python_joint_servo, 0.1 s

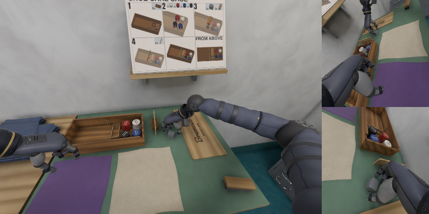R joints 73 49 -78 100 83 -59 -8, 545 -156 835, -4 -6 -100, 55 83 -7, 31, tips 15 15 124, 15 79 125, 6 44 74, -10 40 66, -22 39 59. L joints 67 82 -57 128 104 -64 -16, 400 246 944, 0 0 -100, -50 87 0, 31, tips 15 -15 124, 15 -78 125, 6 -44 74, -9 -41 66, -21 -39 59. Torso joints 597. Base. Head -11 37. Camera 136 -17 1323, 78 -16 -60, -20 -98 0
right.servo_j([1.274, 0.861, -1.356, 1.747, 1.455, -1.022, -0.141])
right.gripper.move(0.031)
right.move_thumb(0.015, 0.015, 0.124)
right.move_index(0.015, 0.079, 0.125)
right.move_middle(0.006, 0.044, 0.074)
right.move_ring(-0.010, 0.040, 0.066)
right.move_little(-0.022, 0.039, 0.059)
left.servo_j([1.172, 1.426, -0.994, 2.234, 1.807, -1.119, -0.277])
left.gripper.move(0.031)
left.move_thumb(0.015, -0.015, 0.124)
left.move_index(0.015, -0.078, 0.125)
left.move_middle(0.006, -0.044, 0.074)
left.move_ring(-0.009, -0.041, 0.066)
left.move_little(-0.021, -0.039, 0.059)
torso.move(0.597)
base.move(0.000, 0.000, 0.000)
head.move(-0.201, 0.642)

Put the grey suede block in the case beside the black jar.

right.servo_j([1.270, 0.861, -1.357, 1.746, 1.451, -1.018, -0.141])
right.gripper.move(0.025)
right.move_thumb(0.015, 0.019, 0.124)
right.move_index(0.015, 0.075, 0.125)
right.move_little(-0.022, 0.039, 0.060)
left.gripper.move(0.032)
